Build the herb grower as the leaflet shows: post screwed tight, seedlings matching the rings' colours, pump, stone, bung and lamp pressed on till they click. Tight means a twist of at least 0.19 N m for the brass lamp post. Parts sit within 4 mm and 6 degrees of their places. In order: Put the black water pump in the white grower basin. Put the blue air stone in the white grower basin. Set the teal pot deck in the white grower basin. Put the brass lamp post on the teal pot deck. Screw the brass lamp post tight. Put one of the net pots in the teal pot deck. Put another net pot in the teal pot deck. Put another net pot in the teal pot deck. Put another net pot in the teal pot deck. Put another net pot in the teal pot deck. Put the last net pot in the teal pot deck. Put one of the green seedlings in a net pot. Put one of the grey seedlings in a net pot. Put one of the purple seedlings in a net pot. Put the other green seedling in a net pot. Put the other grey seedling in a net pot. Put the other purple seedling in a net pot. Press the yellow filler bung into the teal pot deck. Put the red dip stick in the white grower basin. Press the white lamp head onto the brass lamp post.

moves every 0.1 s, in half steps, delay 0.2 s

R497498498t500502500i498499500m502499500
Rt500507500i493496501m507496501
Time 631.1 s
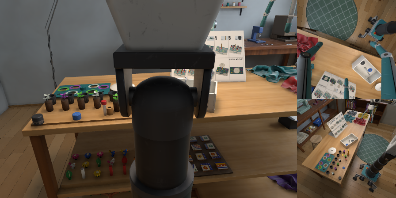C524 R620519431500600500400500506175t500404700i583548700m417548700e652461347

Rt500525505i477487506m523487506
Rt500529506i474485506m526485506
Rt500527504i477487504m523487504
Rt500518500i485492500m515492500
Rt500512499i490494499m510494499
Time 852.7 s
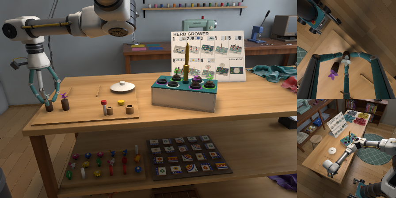C524 R398590446500600500469500595029t500478699i517510699m482510699e481507410

Rt500505499i492495498m507495498
Ri493496498
Rm506497498
hold
hold
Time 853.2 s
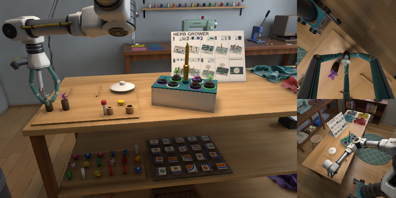C524 R398590446500600500469500595023t500481699i515509699m485509699e481507410

R498496499
R498480499
R498458499
R501424498
R508398498
R531388502
R560396504e563450511
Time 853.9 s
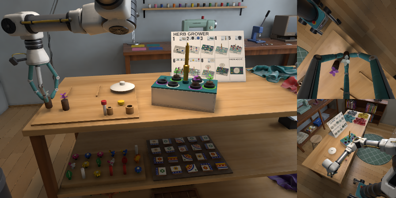C524 R398584446500600500469500595023t500481699i515509699m485509699e482505411

R592416509e588452500
R614434510
R625450512
R631462513
R631472513
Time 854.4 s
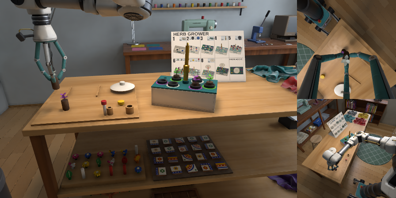C524 R411564448500600501469499595023t500481699i515509699m485509699e496496412

R633482514
R634490512
R634494512e595474447
R634496512e589470445
R633496514e583470444
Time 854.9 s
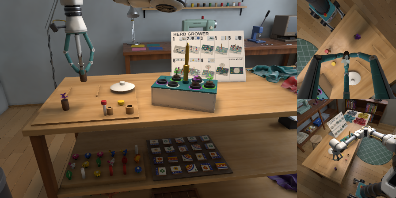C524 R440559451500600500469500595023t500482699i515509699m485509699e519491404

R634498515e578472441
R634498515e572474440
R635498513e566470441
R634496512e559474442
R635496513e553474445
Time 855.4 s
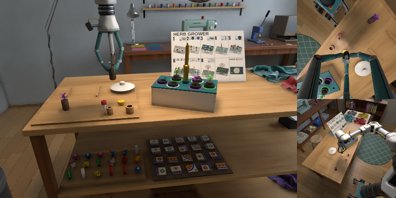C524 R469559455500600500469500595022t500482699i515509699m485509699e536485392

R634496515e546476448
R634498515
R634496512
R634496512
R632498511
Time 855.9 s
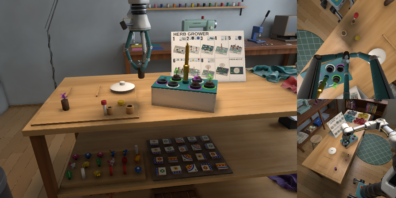C524 R498559458500600500469500595022t500482699i515509699m485509699e547479380

R616508511
R596518509
R562528505
R534532501
R510524499501498498500
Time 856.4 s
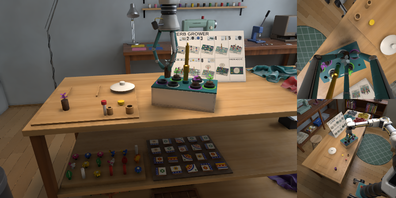C524 R525560461499600500469500595022t500482699i515509699m485509699e552476373

hold
R497500498
Ri493498498
hold
R497498498
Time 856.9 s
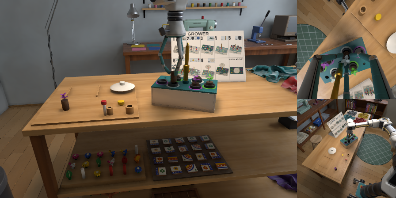C524 R529565462500600500468500595022t500482699i515509699m485509699e552477373

R497510498
R498522496
R499532497
R499536497i494496498m506498499
R499536497
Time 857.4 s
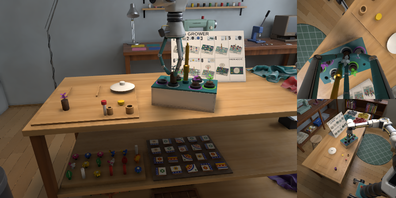C524 R529567462500600500468500595022t500482699i514509699m485509699e552478373

R497534498
R497522498e495502509
Re497500505
hold
hold
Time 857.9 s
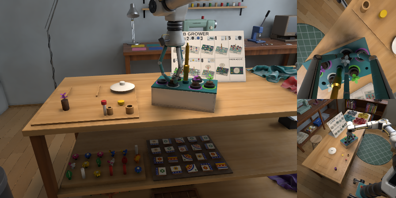C524 R529575462500600500468500595023t500482699i514509699m485509699e551481374

hold
Rt500502499i497498499m503499499
Rt500499500i500500501m500499500
Ri501501500m499500500
Rt500499500i502501500m498501500
Rt500498500i502501500m498502500
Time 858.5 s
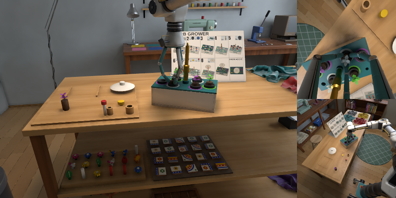C524 R529575462500600500468500595023t500481699i515509699m485509699e551480374

Rt500497500i503502500m497502500
R498498496t500492500i509505500m491505500
Rt500492500i511506500m490506500
Ri511506500m490506500
Ri503501500m497501500
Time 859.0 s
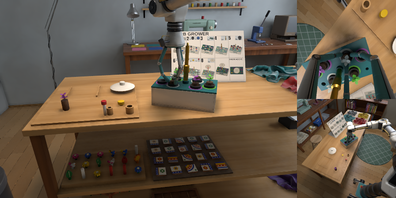C524 R529575462500600500468500595033t500476699i519511699m480512699e551480374

R499486497i499499500m501499500
R498468499m503498500
R497438498
R492408498
R478398494
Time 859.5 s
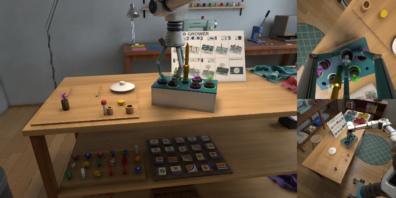C524 R529574461500600500468500595048t500471699i526515699m474515699e551479374

R454410492
R422440487
R390470487499500502500
R369494482e478512534
R359508481e473516540
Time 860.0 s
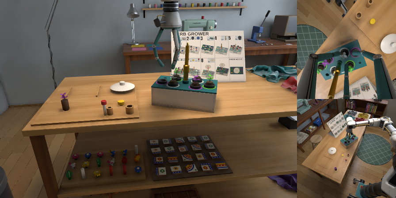C524 R523556461500600501468499595047t500471699i526515699m474515699e553475373

R357514480
R359518481
R361524480
R363528481
R363530481
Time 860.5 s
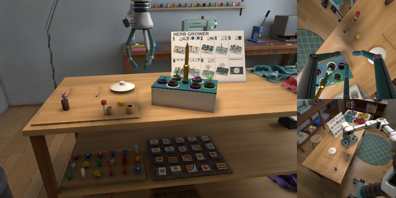C524 R495557458500600500468500595047t500471699i526515699m475515699e547479382

R361530480
R361530480e433538552
R361530480e428534553
R362530483
R363530481
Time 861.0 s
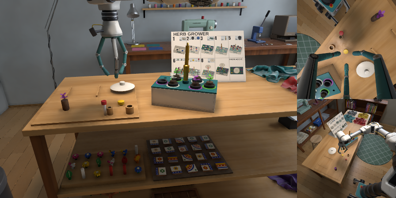C524 R466564454500600500468500595047t500471699i526515699m475515699e534488393

R363530481
R361530480
R365528482
R372528482
R392524484e418522527
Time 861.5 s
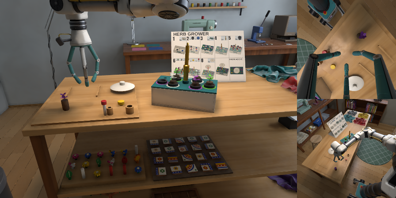C524 R437571451500600500468500595047t500471699i526515699m475515699e515496404

R417518487
R447508492
hold
hold
hold
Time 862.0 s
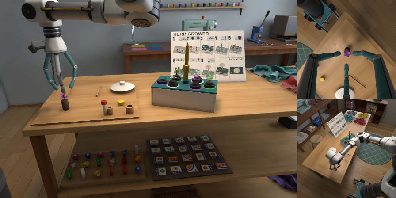C524 R415576448500600500468500595047t500471699i526515699m475515699e498501409

R499498497
hold
R499506497
R499522497
R499540497
